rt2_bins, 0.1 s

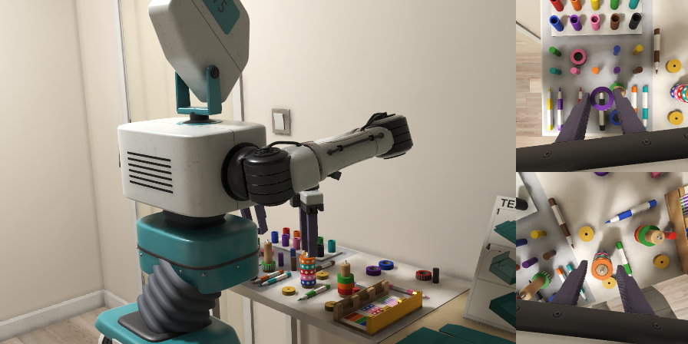R 398 -9 106, 1 -1 -100, -50 -87 0, 52. L 391 192 128, 26 4 -96, 13 -99 0, 41. Base. Camera -676 -1018 618, 65 73 -20, 74 -67 -4

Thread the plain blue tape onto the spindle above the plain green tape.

0 144 123 131 125 124 128 151 129 122 130 129 118 128 181 128 128 128
